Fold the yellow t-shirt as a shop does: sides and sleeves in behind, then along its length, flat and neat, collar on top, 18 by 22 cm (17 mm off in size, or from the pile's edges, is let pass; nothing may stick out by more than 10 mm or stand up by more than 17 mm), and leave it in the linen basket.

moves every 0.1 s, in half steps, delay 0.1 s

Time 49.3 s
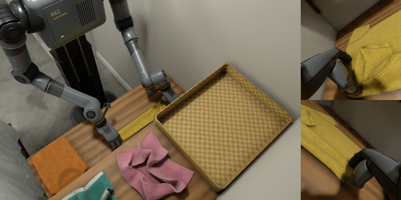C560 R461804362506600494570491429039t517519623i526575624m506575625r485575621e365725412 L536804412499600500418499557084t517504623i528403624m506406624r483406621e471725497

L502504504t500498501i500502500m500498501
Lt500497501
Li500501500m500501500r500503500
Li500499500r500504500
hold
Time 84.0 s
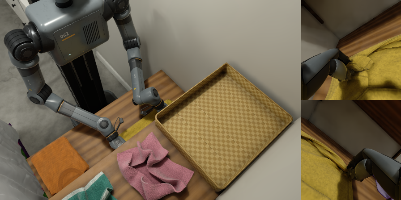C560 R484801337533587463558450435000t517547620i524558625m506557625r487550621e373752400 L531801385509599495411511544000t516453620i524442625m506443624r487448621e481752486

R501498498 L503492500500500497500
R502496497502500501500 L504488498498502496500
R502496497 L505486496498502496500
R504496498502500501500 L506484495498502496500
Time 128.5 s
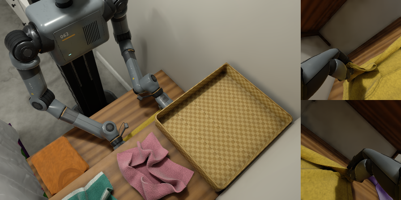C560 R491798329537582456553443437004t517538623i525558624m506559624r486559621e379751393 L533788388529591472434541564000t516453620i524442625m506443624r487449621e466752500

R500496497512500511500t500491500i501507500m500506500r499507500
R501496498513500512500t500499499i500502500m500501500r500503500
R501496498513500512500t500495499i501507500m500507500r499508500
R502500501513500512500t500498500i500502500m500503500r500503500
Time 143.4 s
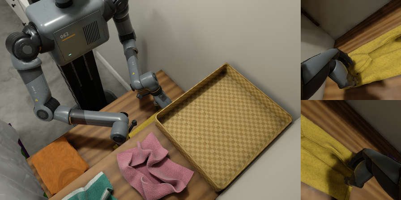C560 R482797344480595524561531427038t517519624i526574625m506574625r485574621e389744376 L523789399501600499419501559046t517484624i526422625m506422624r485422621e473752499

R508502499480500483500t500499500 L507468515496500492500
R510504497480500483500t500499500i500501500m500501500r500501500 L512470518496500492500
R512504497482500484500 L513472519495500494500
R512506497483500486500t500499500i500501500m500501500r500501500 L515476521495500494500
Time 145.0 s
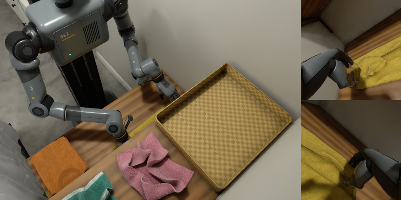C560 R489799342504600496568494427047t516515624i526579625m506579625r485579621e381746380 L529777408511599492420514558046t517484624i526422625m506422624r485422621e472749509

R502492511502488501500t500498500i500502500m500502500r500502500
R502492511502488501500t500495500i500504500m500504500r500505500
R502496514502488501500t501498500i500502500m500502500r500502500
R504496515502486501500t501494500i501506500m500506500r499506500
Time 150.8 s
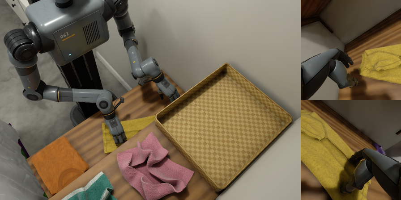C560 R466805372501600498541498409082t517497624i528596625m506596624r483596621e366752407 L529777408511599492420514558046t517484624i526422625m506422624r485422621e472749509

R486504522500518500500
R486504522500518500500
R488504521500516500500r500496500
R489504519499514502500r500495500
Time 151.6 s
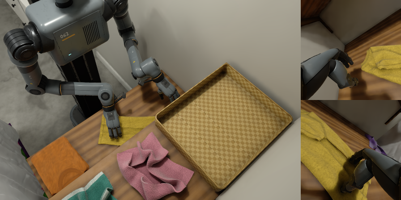C560 R462805379501600498522498403082t517498624i528596625m506596624r483591621e366752414 L529777408511599492420514558046t517484624i526422625m506422624r485422621e472749509

hold
hold
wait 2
R495504504499506502500e502500497
R493504507499510502500m500501500r500502500e502500494
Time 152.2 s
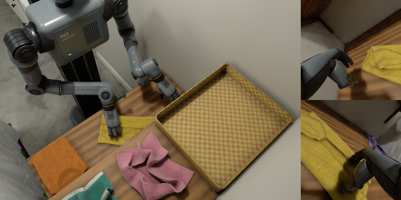C560 R462805380501600498521498402082t517498624i528596625m506596624r483591621e366752413 L529777408511599492420514558046t517484624i526422625m506422624r485422621e472749509

R491504509500512500500i500501500r500505500e502500494
R489506509500514500500r499506500e502500497
R489504512500516500500e504500498
R488504513499516502500t500498499e506502499
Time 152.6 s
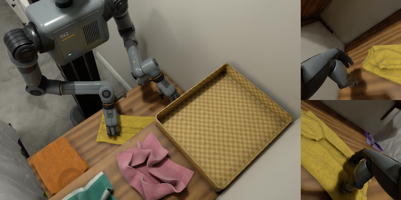C560 R460805382501600498511498401083t517498624i528597625m506597624r483596621e367752413 L529777408511599492420514558046t517484624i526422625m506422624r485422621e472749509

R488504513499518502500e506502499
R489504515502518501500m500501500e508502503
R489504515502518501500e507500510
R488504516499520502500t500498500e509500519
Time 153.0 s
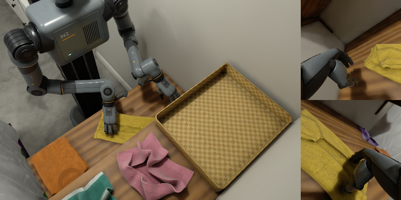C560 R458805385501600498499498400084t517497623i528597625m506597624r483597621e368753413 L529777408511599492420514558046t517484624i526422625m506422624r485422621e472749509

R487504518499520502500
R489504519500520500500
R490504517500520500500m500500501
R492504519502522501500
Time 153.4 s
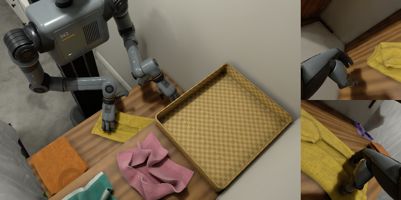C560 R456805388500600498486498401085t517496623i528597625m506598624r483597621e370753417 L529777408511599492420514558046t517484624i526422625m506422624r485422621e472749509

R492504519500522503500
R492504519499520502500m500499500
R493506517500518500500
R494506518502518501500
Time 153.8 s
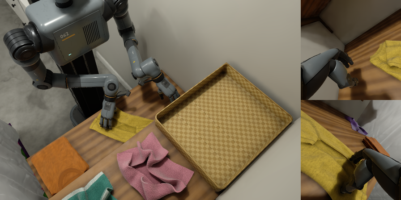C560 R454805392500600497470498405085t517496623i528597625m506598625r483597621e373752424 L529777408511599492420514558046t517484624i526422625m506422624r485422621e472749509

R494504518502518501500m500499500
R496504516500518500500
R497504515500516500500
R497504515502514501500t500499500
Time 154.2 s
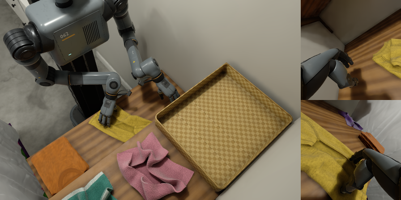C560 R454805395500600498458498409085t517496623i528597625m506597625r483597621e376752428 L529777408511599492420514558046t517484624i526422625m506422624r485422621e472749509

R497504515502514501500t500499500e510500503
R496506512499512502500t501500500m500498500e509502494
Rt501500500
R499504502502502501500
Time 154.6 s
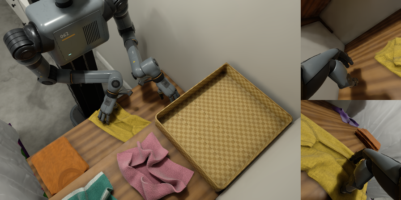C560 R453805398500600497451497413084t517496624i528597625m506597625r483597621e377752428 L529777408511599492420514558046t517484624i526422625m506422624r485422621e472749509

Rt500499500i500499499m500499500
hold
hold
Ri500501500
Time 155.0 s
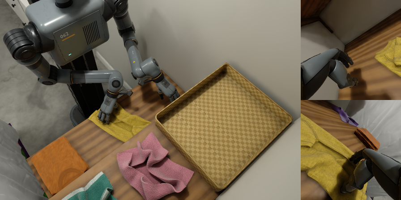C560 R453805398499600498450498413083t517496624i528596624m506596624r483597621e377752428 L529777408511599492420514558046t517484624i526422625m506422624r485422621e472749509

hold
R495504504
R491504506
R487506508500498500500m500500501
R483506510500496500500t499500500
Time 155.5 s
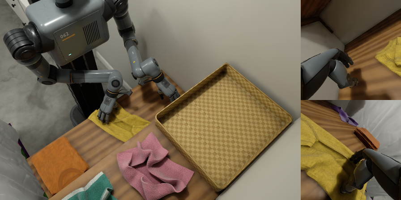C560 R452805399500600498451498413084t517496624i528597624m506596625r483597621e376752428 L529777408511599492420514558046t517484624i526422625m506422624r485422621e472749509

R480504510499494502500m500501500
R479504512t499501500
R480506510502496501500
R482506512502496501500
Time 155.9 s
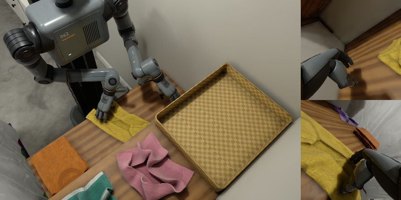C560 R449805401500600498454498411084t517496624i528597624m506597624r483597621e371751429 L529777408511599492420514558046t517484624i526422625m506422624r485422621e472749509

R483504510502496501500t499501500
R485504507499496502500
R490506503499498502500i500500501
hold
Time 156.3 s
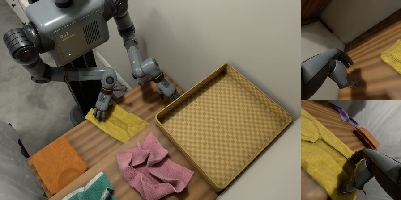C560 R446805403500600498456498410084t517496624i528597624m506597624r483597621e368751429 L529777408511599492420514558046t517484624i526422625m506422624r485422621e472749509

R497504500
hold
Rt499501500
Ri500500499
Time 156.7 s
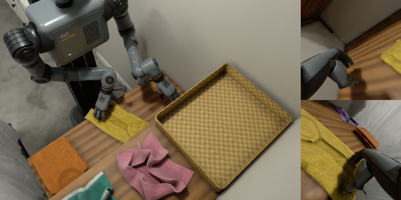C560 R446805403500600498456498410084t517496624i528597625m506597624r483597621e368751429 L529777408511599492420514558046t517484624i526422625m506422624r485422621e472749509

hold
Ri500500499
R497502500i500499500m500499501
R497492500
R498480499t499501500r500499500
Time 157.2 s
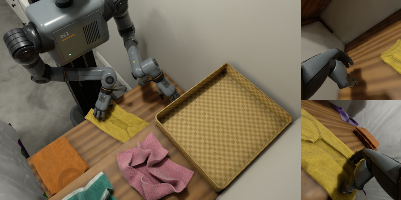C560 R446804403499600498456498410084t516497623i528597624m506597625r483597621e368751430 L529777408511599492420514558046t517484624i526422625m506422624r485422621e472749509

R500474497t500501500
R502472497m500499499
R502476497500498500500t501500500
R505478494503494500500t501501500i500498500m500498499r500498500e499502487
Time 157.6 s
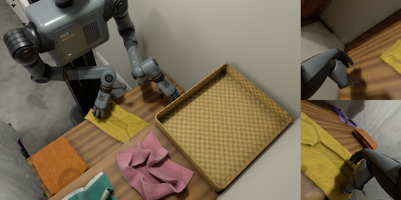C560 R446799402499600498456498410081t516498623i528596624m506596625r483596621e368751430 L529777408511599492420514558046t517484624i526422625m506422624r485422621e472749509

R505482489503484500500t501502500m500501500
R509486484504476498500t500501500m500499500r500501500
R512488477506472499500t500502500i500498500r500498500
R516486467506470499500m500498500r500496500
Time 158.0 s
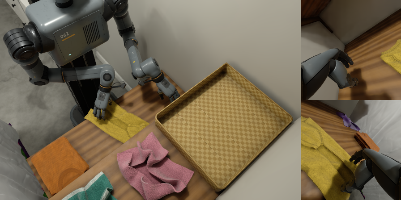C560 R448795400500600501468501405079t517499624i528594624m506595624r483596621e366751424 L529777408511599492420514558046t517484624i526422625m506422624r485422621e472749509

R520488462506470499500t500503500i500497500m500497500r500498500
R522490459506468499500t500502500m500499500r500496500
R526492457507468497500t500501500i500498500m500499500r500501500
R529492457507466497500t500504500i500496500m500495500r500496500
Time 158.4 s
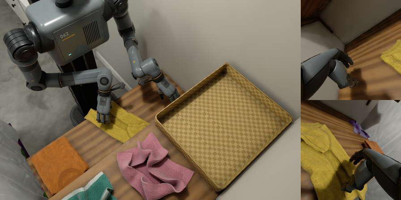C560 R452793392500600505492505400074t517502624i528591624m506593624r483591621e365752416 L529777408511599492420514558046t517484624i526422625m506422624r485422621e472749509

R529494459507466500500t500504500r500496500e502502450
R531496461507468500500t500505500i500496500m500495500e507500449
R537496462507468500500t500502500m500499500r500497500
R540498465508468503500m500499500r500500499
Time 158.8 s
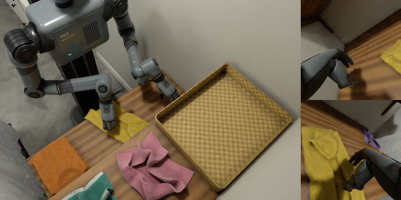C560 R459792383498599511516511402065t517506624i527587624m506588624r484588621e367752405 L529777408511599492420514558046t517484624i526422625m506422624r485422621e472749509

R546498467508466503500t500501500i500498500r500497500
R551498467508466503500r500496500
R551498470508468503500t500503500i500496500m500497500r500497500
R553498471508468503500t500505500i500496500m500495500r500496500
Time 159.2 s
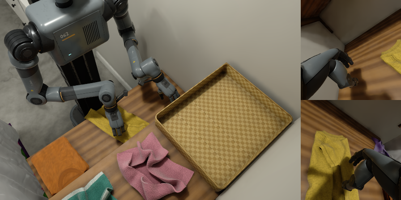C560 R469792376491598515540517410062t517507624i527585624m506587624r484584621e375752396 L529777408511599492420514558046t517484624i526422625m506422624r485422621e472749509

R554498473508468503500m500495500
R552498473508470503500t500505500i500497500m500495500r500497500
R549498476509470501500t500501500i500499500m500500501r500498500
R548500478508472503500m500499500r500499500e544484460
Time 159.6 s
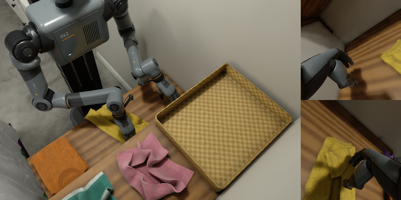C560 R480791370484597518559524423052t517512624i527581624m506581624r484581621e385749388 L529777408511599492420514558046t517484624i526422625m506422624r485422621e472749509

R548502481506478505500t499500500r500498500e549482463
R549504483507482507500t500501500i500499500r500497500
R547506487507482507500t500503500i500497500m500497500
R547506490506482505500t500501500i500499500m500499500r500498500e549472466
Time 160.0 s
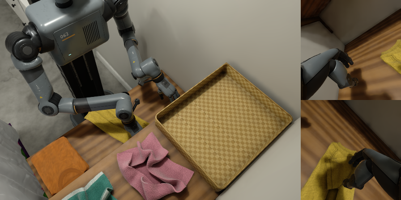C560 R491792366476595521570531435052t517513624i527580624m506581625r485579621e397745382 L529777408511599492420514558046t517484624i526422625m506422624r485422621e472749509

R544508490505484504500e546466460
R541508490504486505500i500500501m500499500r500498500e547462462
R540510492505486506500t500501500i500499500m500499500e548462468
R541510495504488505500t500503500i500497500m500497500r500498500e549464473 L500500500
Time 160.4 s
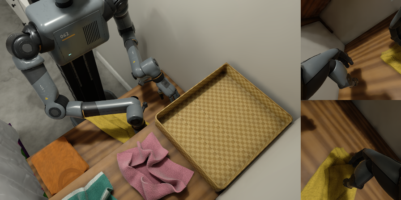C560 R499794364470593521575536444049t517514624i527579625m506580625r485577621e404739375 L529777408511599492420514558046t517484624i526422625m506422624r485422621e472749509

R538508495504488505500t500502500i500499500m500499500
R530508497503490502500t500501500
R516516499i500499500
R504522501t500501500m500499500
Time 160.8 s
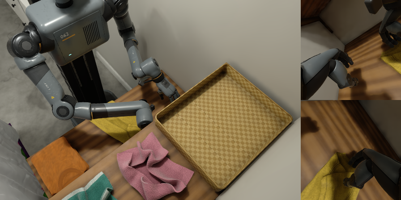C560 R507796363465591521578541453046t517515624i526578625m506578625r485575621e415733373 L529777408511599492420514558046t517484624i526422625m506422624r485422621e472749509

R500522500500500500500t500503500i500497500m500497500
R498520499t500502500i500499500m500499500
R500516500t500501500
R502514501t500501500i500499500m500499500
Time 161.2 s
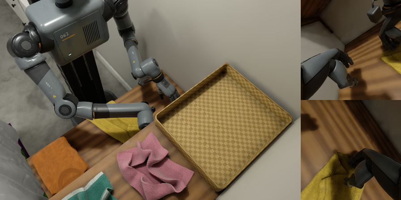C560 R507801363465591521578541453042t517517624i526576625m506576625r485575621e416733374 L529777408511599492420514558046t517484624i526422625m506422624r485422621e472749509

R500510500t499500500m500499500
R499506502t500501500
R499504502
hold
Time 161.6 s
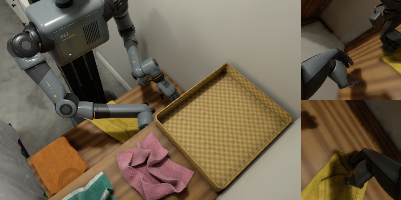C560 R507802363465591521578541453041t517518624i526575625m506575625r485575621e416733375 L529777408511599492420514558046t517484624i526422625m506422624r485422621e472749509

hold
R498502499i500501500
R498504499
R496504495500502500500i500502500
R494504491500504500500
R492504487502506501500
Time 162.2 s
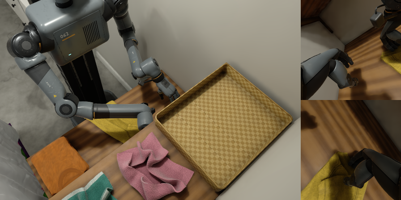C560 R507803363466591521578541452039t517518624i526574624m506575624r485575621e416733374 L529777408511599492420514558046t517484624i526422625m506422624r485422621e472749509

R490502483502506501500i500503500m500501500
R490502480500508500500i500504501
R488502479499510502500
R486502478499510502500
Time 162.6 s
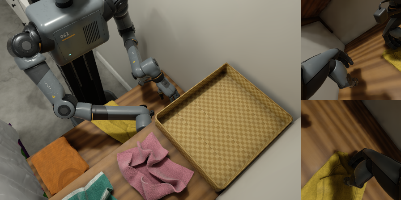C560 R505803359467591524575541448040t517518624i526574625m506575624r485575621e414734373 L529777408511599492420514558046t517484624i526422625m506422624r485422621e472749509

R486504478500510500500i500504500
R486504478502510501500
R484504478500510503500
R484504478499510502500
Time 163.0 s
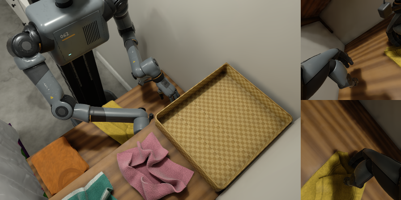C560 R503803355468591526571541443041t517518624i526575624m506576624r485575621e412734372 L529777408511599492420514558046t517484624i526422625m506422624r485422621e472749509

R485504479499510502500i500504501
R486504482500508500500
R486504485502508501500
R488504486500508503500
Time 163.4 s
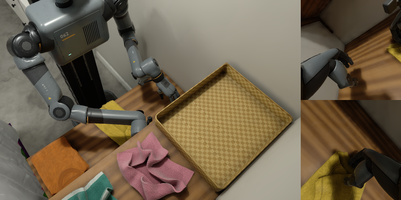C560 R500802352471591528568541438041t517518624i526575625m506576624r485575621e410735371 L529777408511599492420514558046t517484624i526422625m506422624r485422621e472749509

R489506487
R491506491
hold
hold
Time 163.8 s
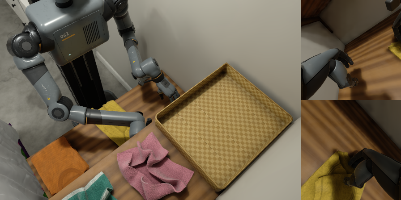C560 R499802350471591528566541437041t517518624i526575625m506576624r485575621e409735371 L529777408511599492420514558046t517484624i526422625m506422624r485422621e472749509

hold
R495504494502504501500
R490504490
R488504486499506502500
R486504485499506502500
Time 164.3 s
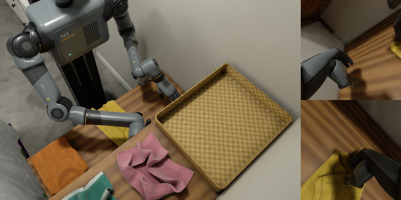C560 R498802349471591529565541436041t517518624i526575625m506576624r485575621e409735371 L529777408511599492420514558046t517484624i526422625m506422624r485422621e472749509

R486504485500506500500
R486504482502506501500
R484504478500508503500
R484504478499508502500
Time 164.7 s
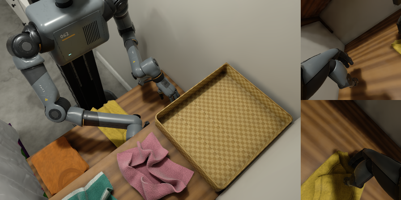C560 R495802345473591531562541433041t517518624i526575625m506576624r485575621e406735370 L529777408511599492420514558046t517484624i526422625m506422624r485422621e472749509

R485504479499508502500
R485504479500506503500
R490504483502504501500
R495504486
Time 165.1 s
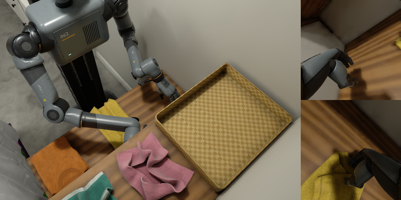C560 R493802342474591532559541430041t517518624i526575625m506576624r485575621e405735369 L529777408511599492420514558046t517484624i526422625m506422624r485422621e472749509

R500504490499502502500
R501504491
hold
hold
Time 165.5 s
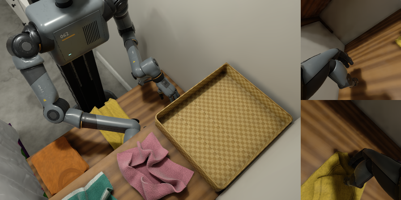C560 R493803340474591531558541430040t517518624i526575625m506576624r485575621e405735369 L529777408511599492420514558046t517484624i526422625m506422624r485422621e472749509

Ri501506500
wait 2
R498498499500500500500t500499500r500501500e495496494 L494502495498502499500
R498492499498500499500i501506500 L487502491497504498500t500501500i500499500
R498486499497500498500 L484502488495506496500
R499484502497500498500t500499500i500500501m500501500r500501500 L482502487495506496500m500499500r500499500
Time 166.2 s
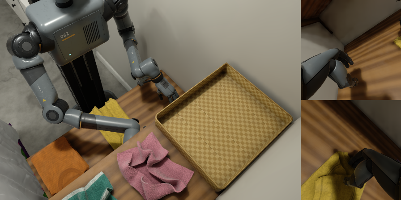C560 R493802340475592531559540429044t517518624i527580625m506576624r485576621e404735368 L528777406512599490421516560046t517484624i526422625m506422624r485422621e471749509

R499480502495500496500i500497500 L479502485495506496500t500501500
R497480500495500496500t500499500m500501500r500501500 L477502484492506497500t500501500i500499500m500499500r500499500
R497480500495500494500m500501500 L476504485492508497500
R496478502493498493500t500498500m500502500r500501500 L474504484494508495500t500501500i500499500m500499500r500499500
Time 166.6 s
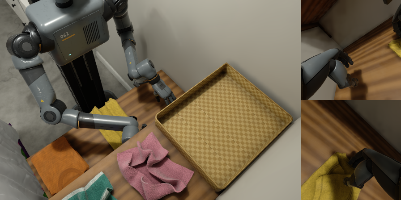C560 R493798340477593527560536428044t517517624i526578625m506577624r485577621e401735367 L523778403514598485425521562048t517485624i526421625m506421625r485421621e469749510

R489478505488496489500m500501500r500501500 L474504481492508494500t500501500
R482478504483496486500t500498500i500501500m500502500r500502500 L472504480492508494500t500502500i500499500m500499500r500499500
R474476506482496484500m500501500 L468504479492510494500t500501500m500499500r500499500
R466474505482496484500t500498500i500502500m500502500r500502500 L468504479492510494500t500501500i500498500m500499500r500498500
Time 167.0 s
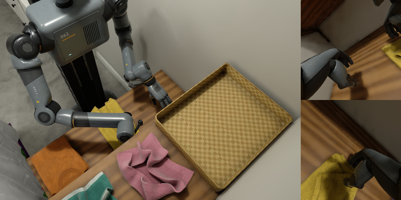C560 R490793341485597517564523427046t517515624i526578624m506579624r485578621e390738368 L517778399517596478430527566050t517487624i527420624m506420625r484420621e466749511

R460476508480496483500m500501500 L469506478491510496500t500501500i500499500m500499500r500499500e492498504
R457478508481496482500t500498500i500502500m500502500r500502500 L469506478489510495500i500499500m500499500r500499500e493498503
R457480511481494482500m500501500 L469504478490510493500t500501500i500499500m500499500e489500502
R458482514480494483500t500498500i500502500m500502500r500502500 L466504478490510493500t500502500m500499500r500499500e486500499
